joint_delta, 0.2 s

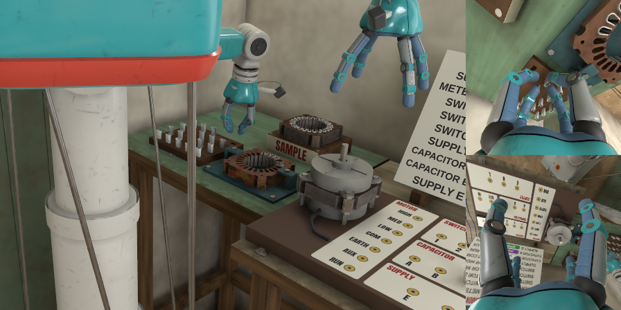R joints 82 22 -80 88 84 -82 -8, 419 -6 322, 0 0 -100, 0 100 0, 126, tips 0 -73 123, 72 0 123, 0 72 123, -72 0 123. L joints 8 19 13 78 9 -92 101, 360 487 72, -6 11 -99, 42 -90 -13, 22, tips 0 17 123, 18 0 123, 0 -18 123, -16 0 123. Torso joints 681. Base. Camera -24 -689 534, 28 87 -40, 96 -28 6

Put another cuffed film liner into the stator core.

R499500499500499501500500 L491545518457511527497499t500500500i499500500m500500500r500500500 B500500500
